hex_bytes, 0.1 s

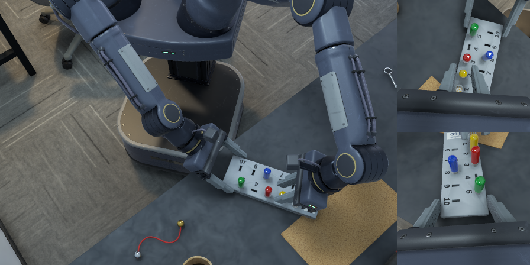R 36 955 418, 70 66 -28, -37 0 -93, 84. L 137 907 348, -50 86 11, 22 0 98, 27. Camera 974, -4 88 48, 100 5 0

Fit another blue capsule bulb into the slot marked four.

80080080080080080054582A8087CB87880D744C21
